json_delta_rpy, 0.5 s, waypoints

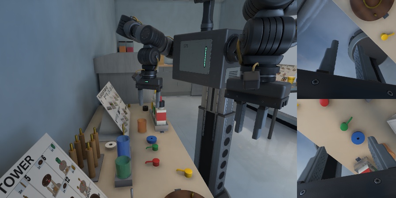R 443 43 254, 0 0 -100, 56 -83 0, 70. L 422 459 302, 0 0 -100, 10 -100 0, 28. Base. Camera 802 629 486, -50 -82 -29, -85 52 -1

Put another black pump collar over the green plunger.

{"right": {"position": {"x": -0.6, "y": -0.5, "z": 0.6}, "rotation": {"roll": 0.0, "pitch": -0.1, "yaw": 0.1}}, "left": {"position": {"x": 0.5, "y": -1.4, "z": -0.4}, "rotation": {"roll": 0.1, "pitch": 0.0, "yaw": 0.0}}, "base": {"forward": 40.2, "left": 2.4, "turn_left": 7.0}}
